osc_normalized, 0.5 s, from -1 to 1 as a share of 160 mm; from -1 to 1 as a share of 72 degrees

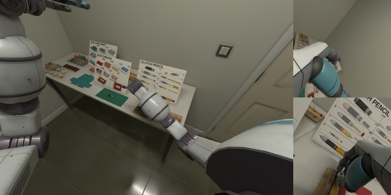R 704 -240 81, -1 -1 -100, 66 -75 1, 14, tips 22 40 153, 34 75 155, 9 74 155. L 718 20 691, 47 -83 -30, -86 -51 4, 119, tips 21 14 152, 30 -130 154, 6 -130 154. Base. Head -22 46. Camera 104 -29 749, 64 -26 -72, -38 -93 0

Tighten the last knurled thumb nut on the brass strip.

[-0.002, -0.007, 0.012, 0.000, 0.007, 0.710, 0.64, 0.000, -0.015, 0.002, 0.002, 0.035, 0.002, 0.000, 0.035, 0.002, 0.000, 0.000, 0.000, 0.000, 0.000, 0.000, -1.00, 0.000, 0.000, 0.000, 0.000, 0.000, 0.000, 0.000, 0.000, 0.000, 0.000, 0.000, 0.000, 0.000, 0.000]
